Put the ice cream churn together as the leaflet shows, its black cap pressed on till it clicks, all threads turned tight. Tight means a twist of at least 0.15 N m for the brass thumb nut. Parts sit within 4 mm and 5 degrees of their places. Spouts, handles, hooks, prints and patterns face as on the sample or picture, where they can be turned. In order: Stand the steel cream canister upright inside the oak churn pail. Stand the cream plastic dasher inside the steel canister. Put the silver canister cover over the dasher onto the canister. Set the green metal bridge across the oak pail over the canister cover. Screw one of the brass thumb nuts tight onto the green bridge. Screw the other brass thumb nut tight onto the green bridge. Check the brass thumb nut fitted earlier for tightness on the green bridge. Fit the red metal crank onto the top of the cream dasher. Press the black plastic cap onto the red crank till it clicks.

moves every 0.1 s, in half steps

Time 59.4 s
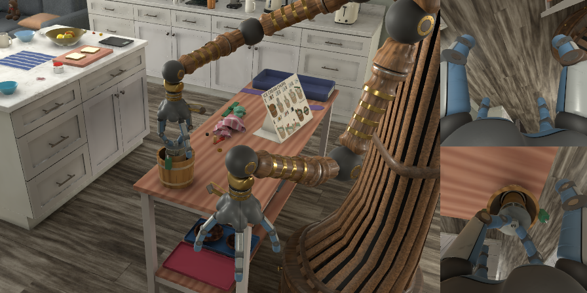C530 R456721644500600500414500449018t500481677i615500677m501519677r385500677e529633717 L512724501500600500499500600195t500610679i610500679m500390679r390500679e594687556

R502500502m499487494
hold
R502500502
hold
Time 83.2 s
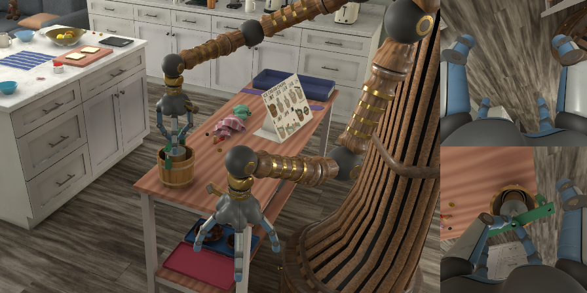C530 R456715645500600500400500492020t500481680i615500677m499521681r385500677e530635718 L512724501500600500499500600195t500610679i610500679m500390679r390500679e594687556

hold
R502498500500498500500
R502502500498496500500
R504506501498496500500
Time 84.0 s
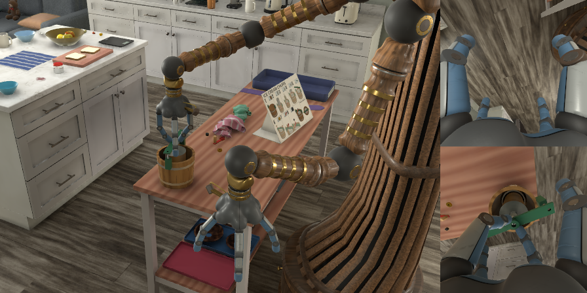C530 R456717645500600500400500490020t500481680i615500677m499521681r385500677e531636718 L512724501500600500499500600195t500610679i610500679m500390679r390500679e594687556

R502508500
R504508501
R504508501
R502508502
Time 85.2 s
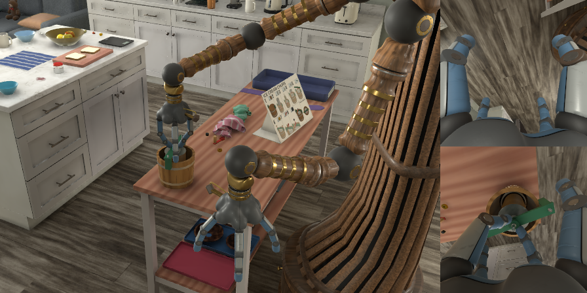C530 R456723645500600500400500490020t500481680i615500677m499521681r385500677e531637716 L512724501500600500499500600195t500610679i610500679m500390679r390500679e594687556

hold
Rm501479489
Rt500509496i500500501m501483492
Rt500483505i498500501m501511503r501500501
Rt500447508i496500502m501544508r503500501
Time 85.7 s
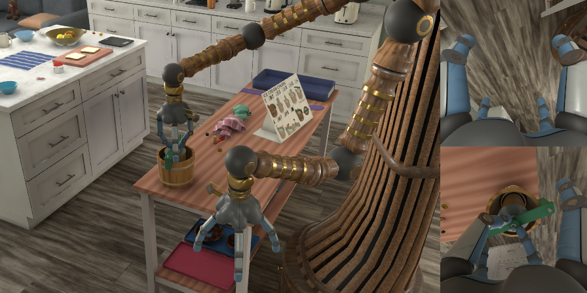C530 R456723645500600500400500490022t500479681i615500677m500521681r385500677e531637716 L512724501500600500499500600195t500610679i610500679m500390679r390500679e594687556

Rt500418501i495500502m501577502r505500502
Rt500430494i496500501m500577495
Rt500460491m500552491
Rt500486495m500525493r501500500
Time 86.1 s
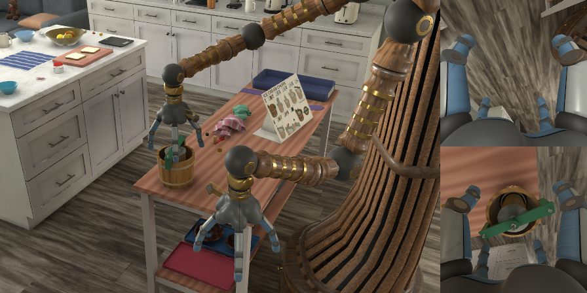C530 R456724645500600500400500490184t500396681i610500679m500600682r389500679e531638716 L512724501500600500499500600195t500610679i610500679m500390679r390500679e594687556

hold
Rt500498499
Rt500497499
Rt500498499 Lt500495503i497500501m500503501r503500501
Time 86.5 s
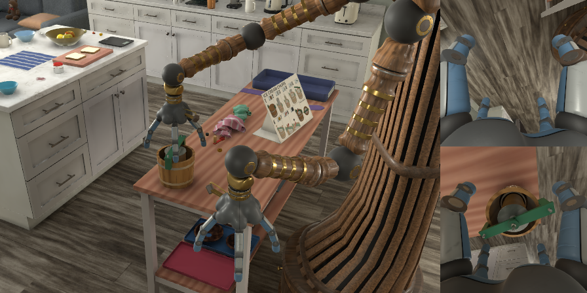C530 R456724645500600500400500490195t500391679i610500679m500609679r390500679e531638716 L512724501500600500499500600195t500610679i610500679m500390679r390500679e594687556

Lt500463511i482499507m500518507r518499507
Lt500424510i454497512m499546512r546498512
Lt500395493i429495509m499571509r571497509
Lt500399471i434496503m499566503r566497503
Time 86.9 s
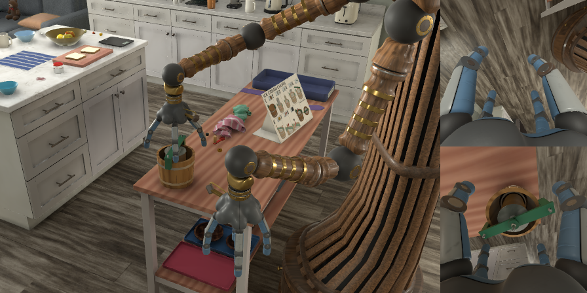C530 R456724645500600500400500490195t500390679i610500679m500609679r390500679e531637716 L512724501500600500499500600090t500538690i571497690m499429690r429498690e594687556

Lt500437473i461497499m500539499r539498499
Lt500473484
Lt500493495i501500500m500499500r499500500
Lt500503502i495502493m500505493r505501493
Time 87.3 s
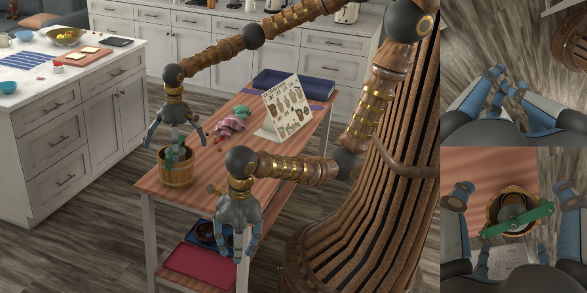C530 R456724645500600500400500490195t500390679i610500679m500609679r390500679e531637716 L512724501500600500499500600000t500477664i533494689m499467689r467496689e594687556

Lt500511507i495504475m501505475r505502475
Lt500516511i495505453m501505452r505503452
Lt500520513i506504454m501496451r494503452
Lt500521513i511502468m500502462r490502472
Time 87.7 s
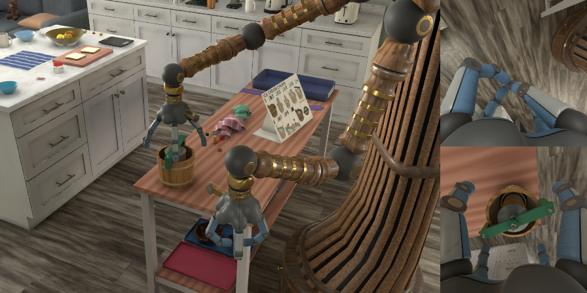C530 R456724645500600500400500490195t500390679i610500679m500609679r390500679e531637716 L512724501500600500499500600000t500490673i524500646m500472649r476499645e594687556

Lt500510505m500497484
Li505500495m500495495r494500497
Lr497500496
Lr498500496
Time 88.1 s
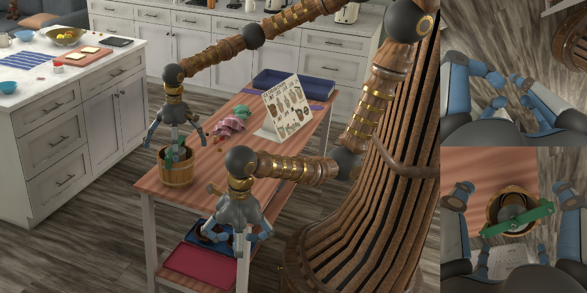C530 R456724645500600500400500490195t500390679i610500679m500609679r390500679e531637716 L512724501500600500499500600013t500500678i534500632m500467632r466500634e594687556

Le502500490
hold
Le504498484
hold
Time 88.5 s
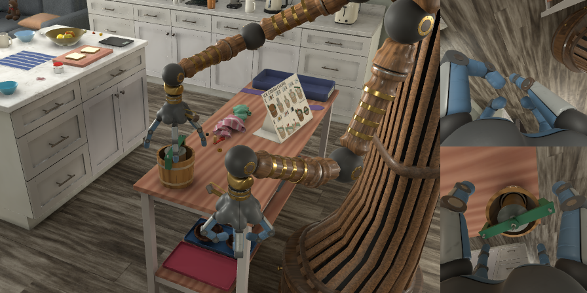C530 R456724645500600500400500490195t500390679i610500679m500609679r390500679e531638716 L512724501500600500499500600014t500500678i534500632m500466632r466500632e596687554

Le507498483
hold
Le505500481
hold
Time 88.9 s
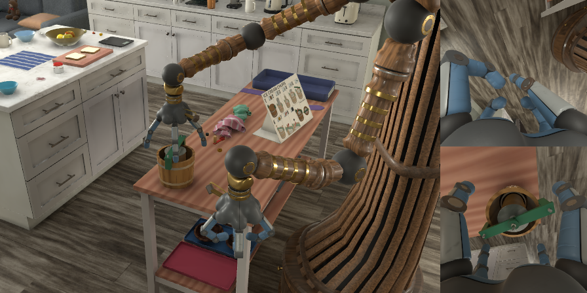C530 R456724645500600500400500490195t500390679i610500679m500609679r390500679e531638716 L512724501500600500499500600014t500500678i534500632m500466632r466500632e598687551

Le505498481
hold
Le507496481
Le508496477
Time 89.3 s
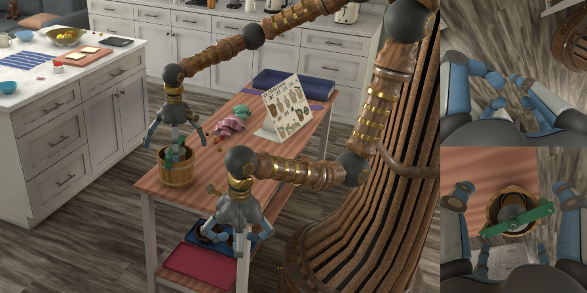C530 R456724645500600500400500490195t500390679i610500679m500609679r390500679e531638716 L512724501500600500499500600014t500500678i534500632m500466632r466500632e599687547

hold
Le505496481
hold
Le505496479
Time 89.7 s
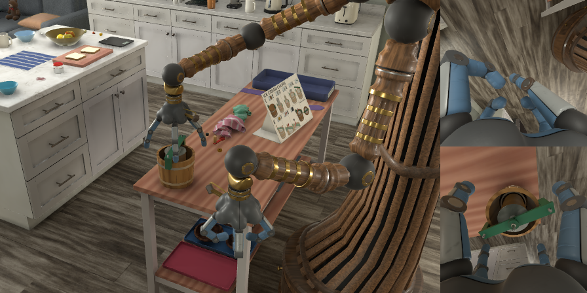C530 R456724645500600500400500490195t500390679i610500679m500609679r390500679e531637716 L512724501500600500499500600014t500500678i534500632m500466632r466500632e601687544

Le508496475
Le508496475
Le506494477
Le506494477
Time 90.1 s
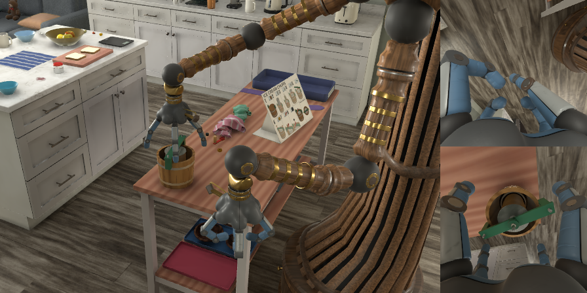C530 R456724645500600500400500490195t500390679i610500679m500609679r390500679e531638716 L512724501500600500499500600014t500500678i534500632m500466632r466500632e604686540

Le506494475
Le506494473
Rt500503500i498500500m500499499r502500500 Le508492473
R504486503t500508500i492500500m500493499r507500500 L502496512501496504500e511496483
